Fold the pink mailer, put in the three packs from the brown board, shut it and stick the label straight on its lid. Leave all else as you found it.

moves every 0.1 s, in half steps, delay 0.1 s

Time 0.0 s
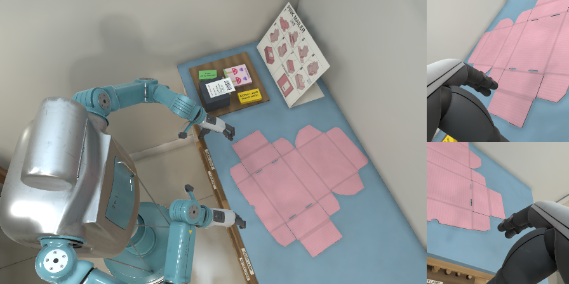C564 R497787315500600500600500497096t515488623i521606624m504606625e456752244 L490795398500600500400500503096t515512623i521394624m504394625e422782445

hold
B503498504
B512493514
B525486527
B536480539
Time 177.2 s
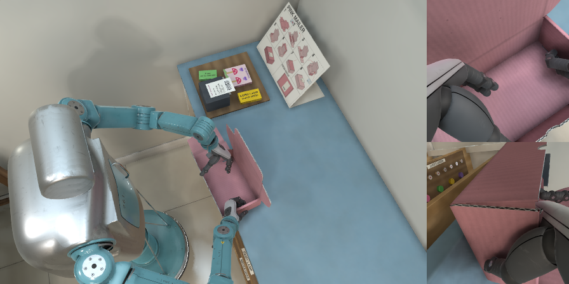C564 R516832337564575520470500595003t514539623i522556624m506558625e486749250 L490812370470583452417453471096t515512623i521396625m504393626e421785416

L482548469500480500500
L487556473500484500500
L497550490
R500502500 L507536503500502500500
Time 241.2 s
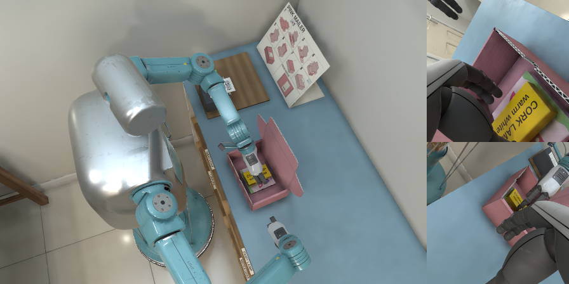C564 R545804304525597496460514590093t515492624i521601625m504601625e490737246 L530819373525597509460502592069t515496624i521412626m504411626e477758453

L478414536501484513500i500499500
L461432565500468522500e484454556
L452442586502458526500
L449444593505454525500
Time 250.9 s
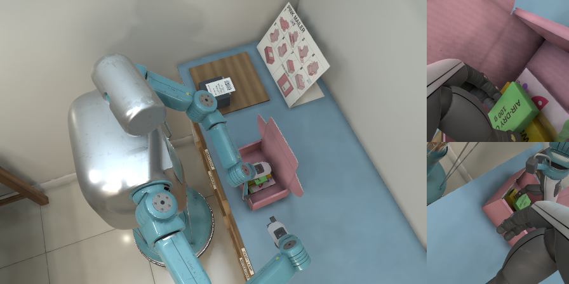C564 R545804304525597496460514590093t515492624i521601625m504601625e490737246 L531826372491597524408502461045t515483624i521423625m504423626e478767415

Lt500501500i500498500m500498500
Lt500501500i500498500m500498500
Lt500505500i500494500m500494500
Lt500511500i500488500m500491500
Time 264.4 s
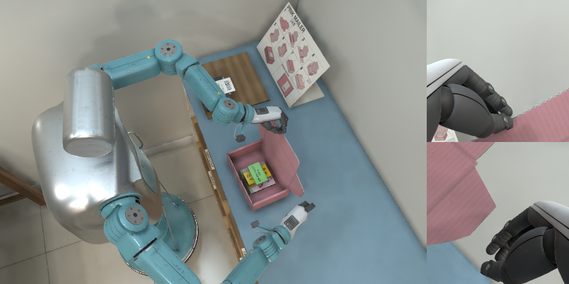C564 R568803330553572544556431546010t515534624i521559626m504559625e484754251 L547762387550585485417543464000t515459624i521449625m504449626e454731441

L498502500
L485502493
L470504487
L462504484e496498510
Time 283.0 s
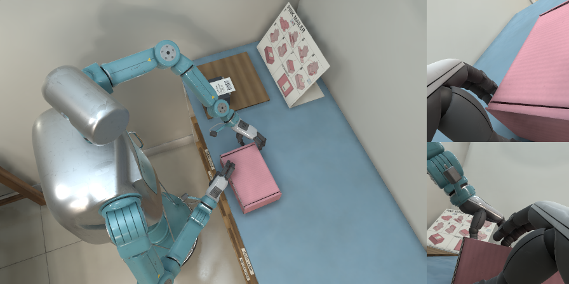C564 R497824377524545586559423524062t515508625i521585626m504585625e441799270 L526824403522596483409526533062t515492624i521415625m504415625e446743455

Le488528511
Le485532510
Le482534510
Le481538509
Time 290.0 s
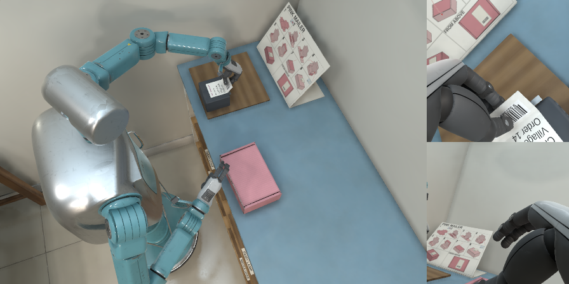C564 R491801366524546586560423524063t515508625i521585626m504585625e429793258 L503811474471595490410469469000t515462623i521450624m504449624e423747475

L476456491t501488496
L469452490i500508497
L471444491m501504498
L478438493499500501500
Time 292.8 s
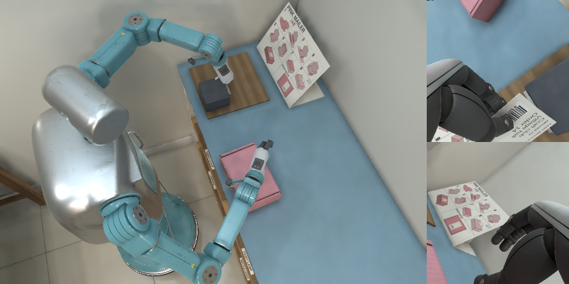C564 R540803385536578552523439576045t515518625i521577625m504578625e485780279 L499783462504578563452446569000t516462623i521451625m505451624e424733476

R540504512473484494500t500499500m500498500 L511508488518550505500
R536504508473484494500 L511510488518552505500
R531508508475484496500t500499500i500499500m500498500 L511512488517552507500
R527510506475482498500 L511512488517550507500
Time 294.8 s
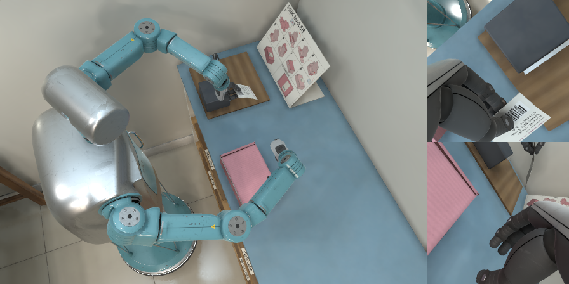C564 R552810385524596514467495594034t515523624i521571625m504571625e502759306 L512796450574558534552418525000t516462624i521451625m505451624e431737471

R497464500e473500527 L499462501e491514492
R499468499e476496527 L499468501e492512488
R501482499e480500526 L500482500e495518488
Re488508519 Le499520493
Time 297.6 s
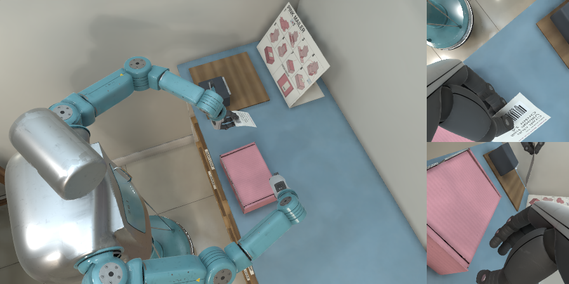C564 R548803347524596514468494595034t515523624i521572625m504571625e491759276 L508788413575558533552418525000t516462624i521451625m505451624e426741433

E465512
E435522
E415529
E415530
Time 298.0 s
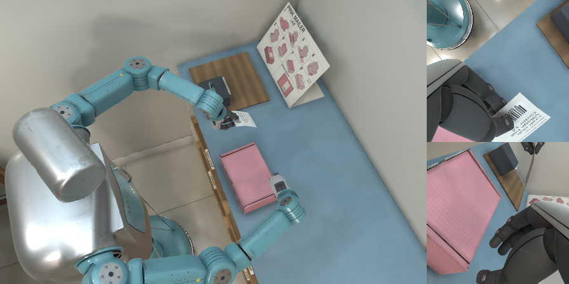C564 R548803347524596514468494595034t515523624i521572625m504571625e491759276 L508788413575558533552418525000t516462624i521451625m505451624e426741433

E437522
hold
hold
hold
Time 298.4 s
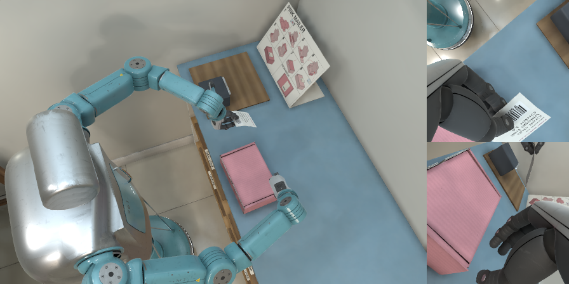C564 R548803347524596514468494595034t515523624i521572625m504571625e491759276 L508788413575558533552418525000t516462624i521451625m505451624e426741433

hold
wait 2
L501500492
R499502497 L510500450500502504500
R499502493500502500500 L520500404500502506500
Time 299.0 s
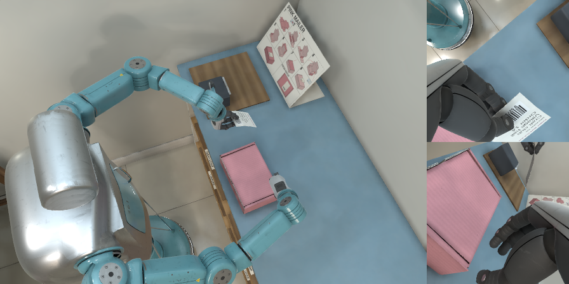C564 R548803347524596514468494595034t515523624i521572625m504571625e491759276 L509788412574558533553419525000t516462624i521451625m505451624e428741431

L527502381500502504500
R500500496 L528508380
L527516381t501488496m500506496
L526522383501500498500
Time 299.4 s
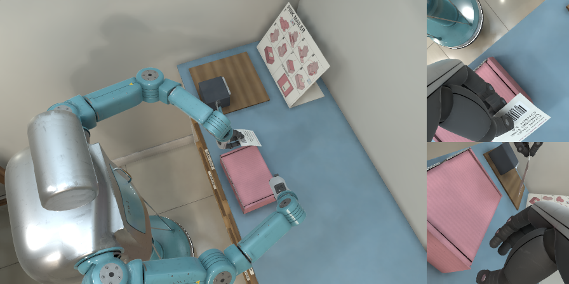C564 R548803346524596514469494595034t515523624i521572625m504571625e491760275 L514789387573560532555420524000t516462624i521451625m505451624e441743415

L528530384500500496500
L524534393500500494500
L514524434500500496500m500504498
L505508476
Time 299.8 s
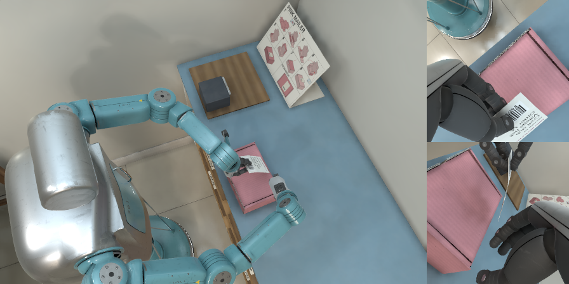C564 R548803346524596514469494595034t515523624i521572625m504571625e491760275 L519796364574558533553419524000t516462624i521451625m504452623e448746398

hold
hold
R493500508 L503514503510502497500
R484502517 L505530504518504492500
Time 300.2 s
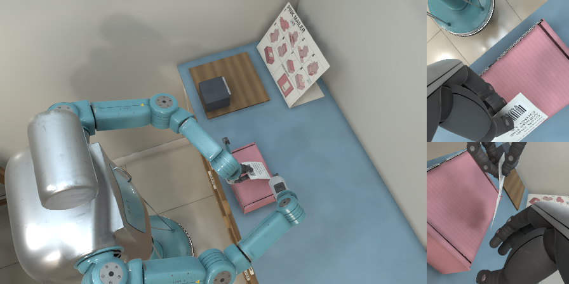C564 R547803346524596514469494595034t515523624i521572625m504571625e491760275 L520796363575557533552418523000t516462624i521451625m504452623e448746397

R479502524 L500538500516504493500
R479502530 L494538498508502497500
R479504537 L491538496
R477506545 L487538495
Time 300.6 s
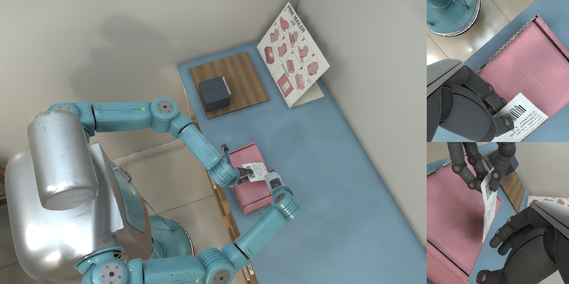C564 R543804352524596514469494595034t515523624i521572625m504571625e489762277 L520804363578551537550415514000t516462624i521451625m504452623e447750395

R475508555 L485536494
R475508561 L487532495
R478512554 L488530497
R481518542 L490528498
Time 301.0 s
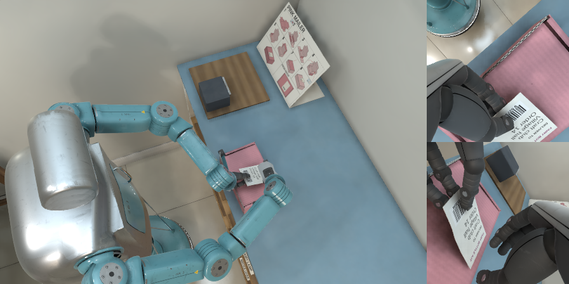C564 R538805364524596514469494595034t515523624i521572625m504571625e487762286 L517811362578551537550414514000t516462624i521451625m504452623e446754395

R486526529 L494518498
R489534517
R494536508
R497534503
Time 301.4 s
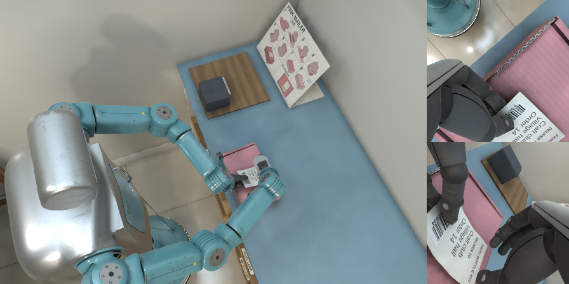C564 R535812369524596513469495595034t515523624i521572625m504571625e485763290 L516814362578551536550415514000t516463624i521451625m504453623e445755394

R499528502
R500522500 Lt500487496
R501516498
hold
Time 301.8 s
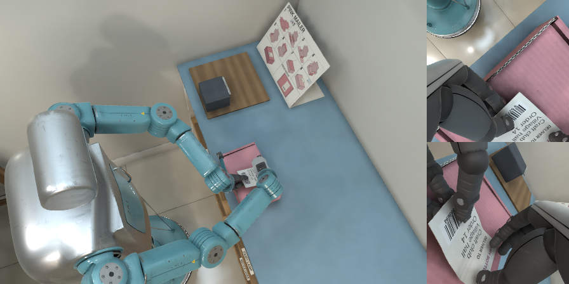C564 R535815370524596514469494595034t515523624i521572625m504571625e484763291 L516814362578551536550415514000t516463624i521452624m504453623e446755394

Rt500499501
hold
Lt500490497i499505498m501502499
L500500500t500497499i500502499m500501499
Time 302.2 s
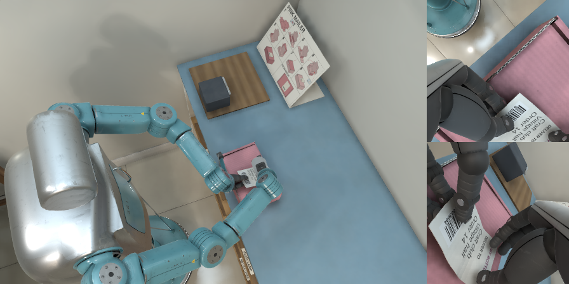C564 R535815370525596513469495595034t515523624i521572625m504571625e485763291 L516814362578551536550415514000t516463624i521452624m504453623e446755394

L500498500502500501500t500501500i500499500m500499500
L500496500t500502500i500499500
Rt501499501 L500494500t500502500i500498500m500498500
L500494500t500502500i500497500m500498500
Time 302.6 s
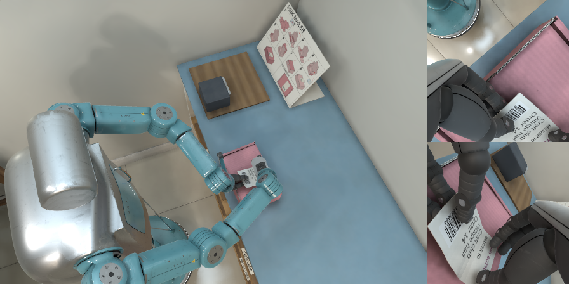C564 R535815370525596513469495595034t515523624i521572625m504571625e485763291 L516814362577551537550415514000t516464624i521450625m504451624e446754394

L500494500t500505500i500492500m500492500
Lt500506500i500487500m500486500
Lt500504500i500486499m500485500
Lt500501500i500488499m501487501
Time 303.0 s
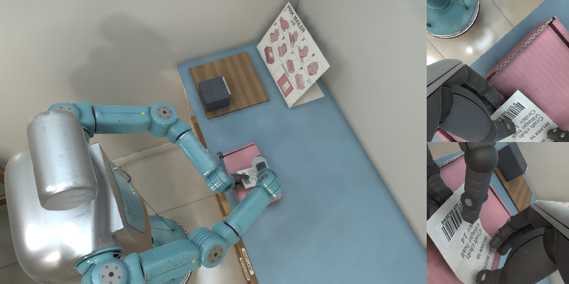C564 R535815370525596513469495595034t515523625i521572625m504571625e485763291 L516812362578551537550414514013t515469624i521440625m504442624e446754394

Li500497500m501489501
Rt500498500 Li500502501m501491501
L496508500i500504501m501492501
L486508497
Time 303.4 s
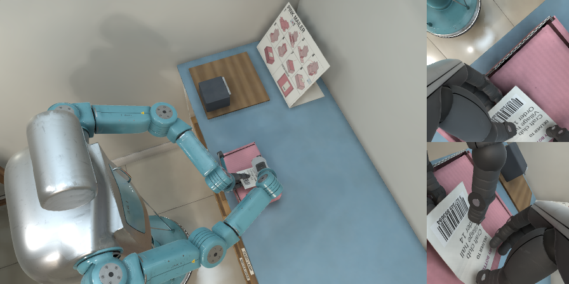C564 R535815370525596513469495595034t515523625i521572625m504571625e485763291 L516812362577552537550415515019t515470624i521435625m504436625e446754394

L475506492i500502500m500493501
L464506487
L456506482
L449506481e493506512
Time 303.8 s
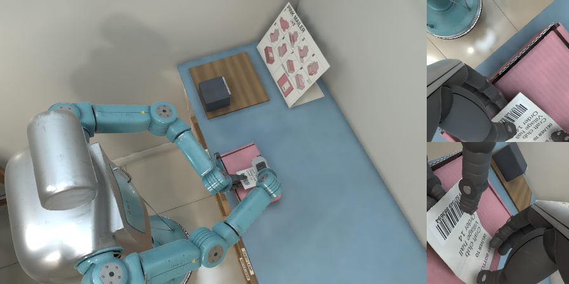C564 R535815370525596513469495595033t514523624i521572625m504571625e484763291 L511811360578551537550415514018t515470624i521437625m505436624e445755396

Rt502497501 L445506482t500502500i500498500m499491502
L444496499m499498501
Rt503497501 L443488518t500504500i500496500m500502500
L442480541t500505500i500495500m500502499
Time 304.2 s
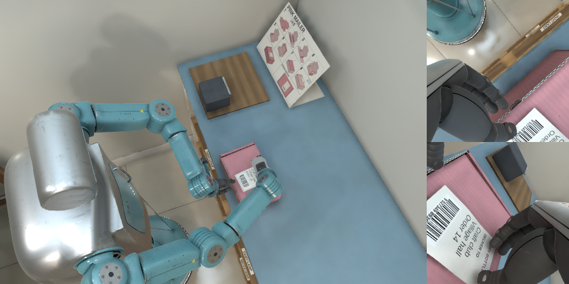C564 R535815370525596513469495595033t514523624i521572625m504571625e484763291 L499811358578551537550414514024t515471624i521435625m504429626e442756402

L443472559
L461478547
Rt503496501
L501500503
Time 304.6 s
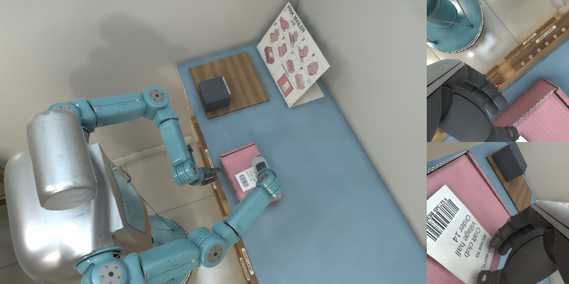C564 R535815370525596513469495595034t514522624i521572625m504571625e484763291 L489807367578551536550414514029t515475624i521431625m504431625e437755413

Rt504497500
hold
Rt504496501
R500508496 L497496507t500503500i500498500m500497500
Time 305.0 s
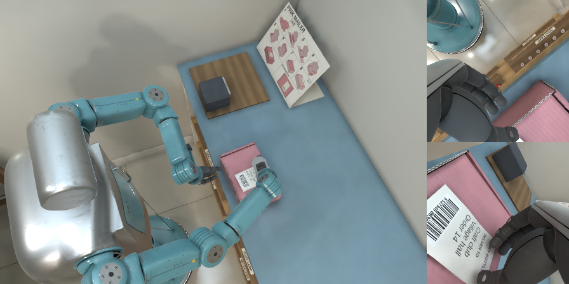C564 R535815370525596513469495595034t514523624i521572625m504571625e484763291 L489807367578551537550415514030t515476624i521431625m504431625e438755413

R500494496 L486488524
R494486493 L475480540t500504500i500496500m500496500
R475484488t502499500 L468476545t500503500m500497500
R461492484t498502499 L472480536
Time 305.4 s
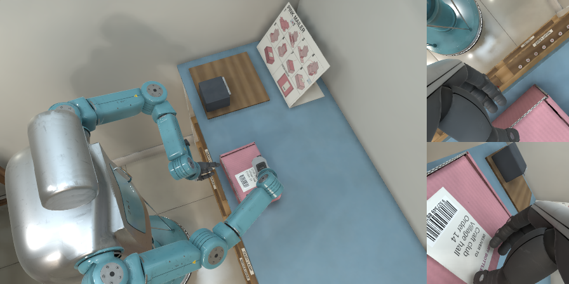C564 R534814369524596513469495595037t518520625i521572625m504571625e484765287 L486804373578551537550415514036t515479624i521428625m504427625e433752420

R469508485 L485490520
R483518493 Lt500501500
R494522498
R500516500t499501500
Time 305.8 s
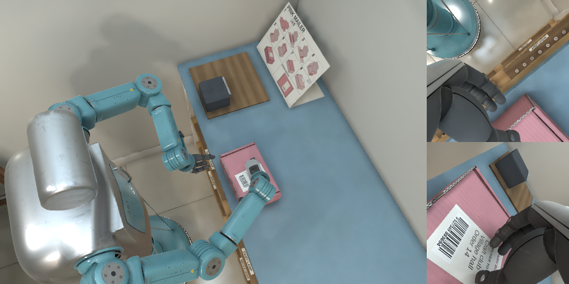C564 R528815367524596514469494595035t516522624i521572625m504571625e483770283 L483802376578551537550415514039t515480624i521426625m504426625e432752423

R501512498
R501506498
R502494501
R494484498
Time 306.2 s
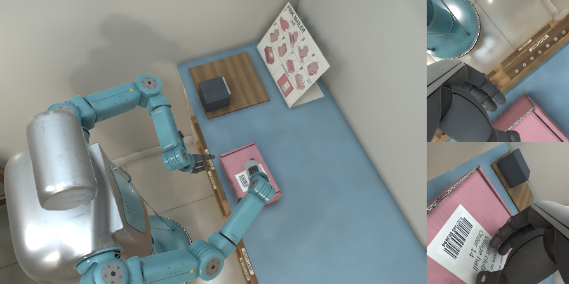C564 R528816367524596513469495595034t515522624i521572625m504571625e483770283 L483802376577551537550415514039t515480624i521426625m504426625e432752423

R476482490
R464494483
R469508487
R483516493
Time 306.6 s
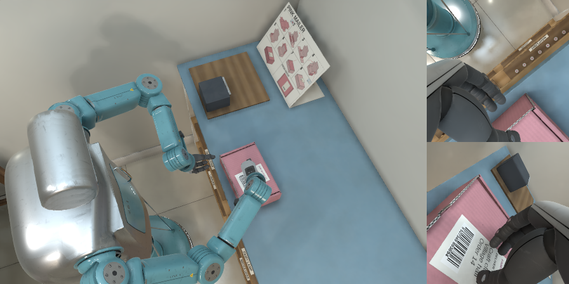C564 R523813364525596514469495595034t515523624i521572625m504571625e481773278 L483802376577551537550415514039t515480624i521426625m504426625e432752423

R494518500
R498518499
hold
R501504498
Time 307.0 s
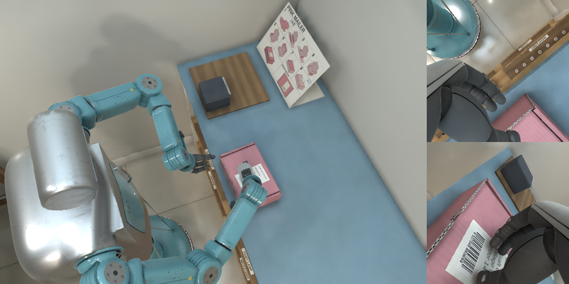C564 R521816364525596514469494595034t514523624i521572625m504571625e480774277 L483802376578551537550415514039t515480624i521426625m504426625e432752423

R502492501
R493482497
R474480489
R464492483
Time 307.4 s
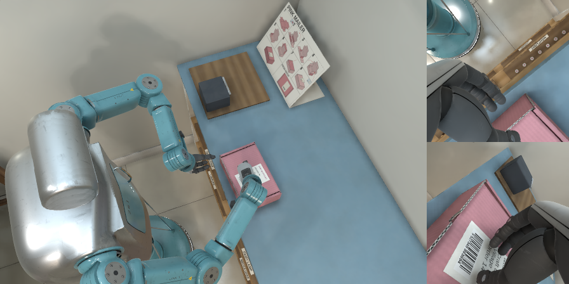C564 R520813364524596514469494595034t515523624i521572625m504571625e480775275 L483802377577551537550415514039t515480624i521426625m504426625e432752423

R470508488
R483518493
R492520499
R498516499
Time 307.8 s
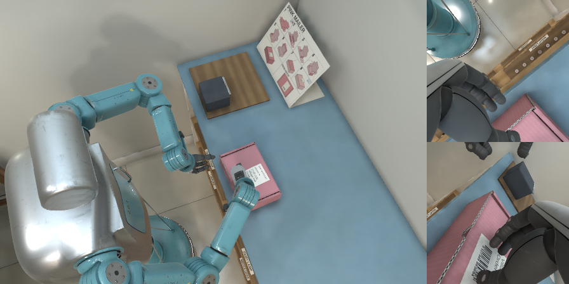C564 R515815361524596514469494595034t515523624i521572625m504571625e478778272 L483802376577551537550415514039t515480624i521426625m504426625e432752423

R500510500
R500500500
R502476501
R503456499t501499500
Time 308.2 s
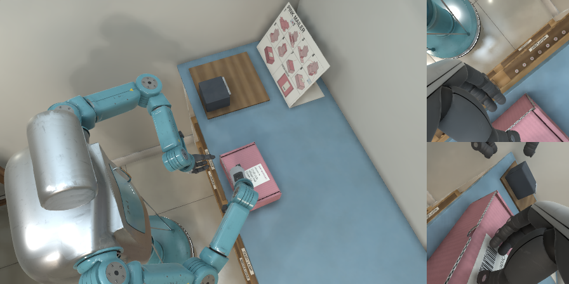C564 R515816361524596513469495595034t515523624i521572625m504571625e478777272 L483802376577551537550415514039t515480624i521426625m504426625e432752423

R499454491
R498464480t500497500i500502500m500503500
R501468461e510492461
R499472444t500496500i500505500m500505500
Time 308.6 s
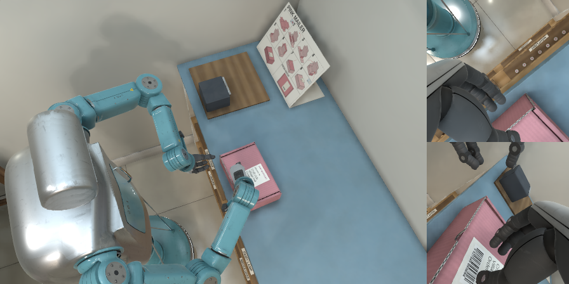C564 R514806358524596514469494595036t515521624i521572625m504573625e480775267 L483802376577551537550415514039t515480624i521426625m504426625e432752423

R497478423t500496500m500504500
R495482407t500496500i500504500
R497488395t500493500i500506500m500506500
R497494406
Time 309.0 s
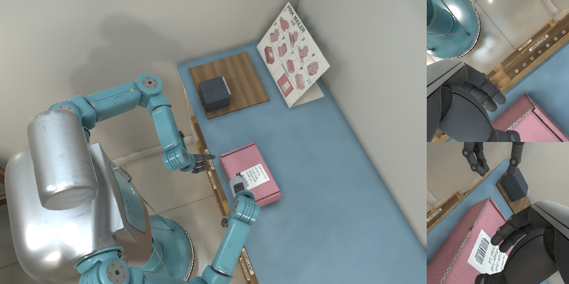C564 R514802341525596514469494595045t515517624i521577625m504577625e479775250 L483802376577551537550415514039t515480624i521426625m504426625e432752423

R498498447
R500498485
hold
hold
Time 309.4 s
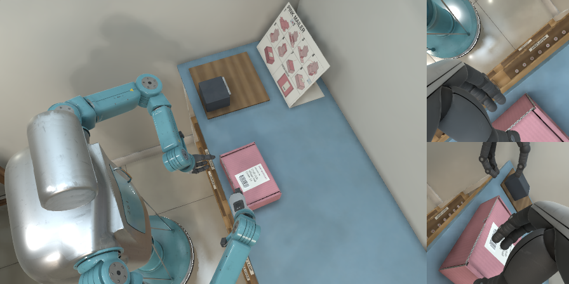C564 R514801331524596514469494595055t515512624i521581625m504582625e477774244 L483802376577551537550415514039t515480624i521426625m504426625e432752423

hold
R501498492t500499500i500501500m500501500 L498496506t500502500i500498500m500498500
R502494484t500498500i500502500m500502500 L495492511t500503500i500497500m500497500
R502492479t500495500i500506500m500505500 L495490513t500506500i500494500m500494500
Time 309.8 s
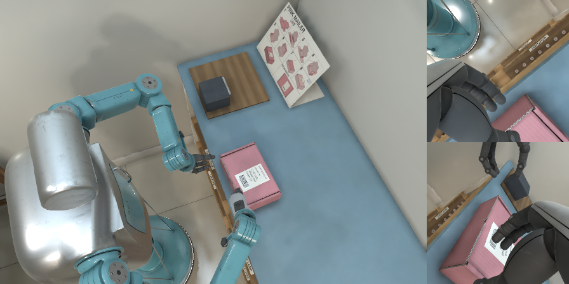C564 R514801330524596514469494595056t515512624i521582625m504582625e477773242 L483801377577551537550415514041t515481624i521425625m504425625e431751424

R502492479t500498500i500502500m500502500 L493490512t500503500i500497500m500498500
R504490480t500494500i500506500m500506500 L492490514t500506500i500494500m500494500
R503490482t500498500i500502500m500502500 L492490514t500502500i500498500m500498500
R501490481t500493500i500507500m500507500 L495490513t500507500i500493500m500493500
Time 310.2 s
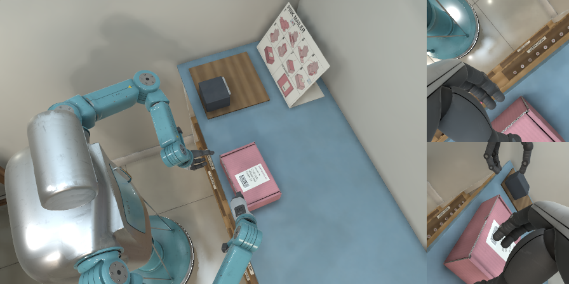C564 R514799326524596514469494595065t515507624i521587625m504587625e477772239 L481799380577551537550415514051t515486624i522420625m504420625e429750426

R502492479t500498500i500502500m500502500 L495490513t501502500i500498500m500498500
R504492480t500493500i500506500m500507500 L495490513t501507500i500493500m500494500
R504492480t500498500i500502500m500502500 L494492515t500502500i500499500m500499500
R502492479t501492500i500507500m500507500 L494492515t500507500i500493500m500493500
